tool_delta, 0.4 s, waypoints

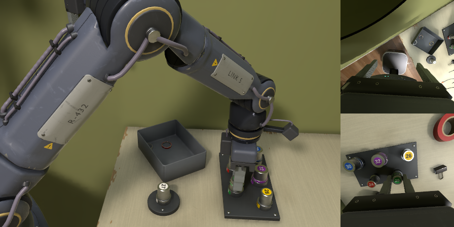R 150 536 561, 0 100 0, -15 -1 -99, 30. L -181 300 771, 0 100 0, 78 0 -62, 110. Camera 586, 0 54 84, 100 0 0

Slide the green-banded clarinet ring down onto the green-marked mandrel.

R500500510500500500470 L500500500500500500500
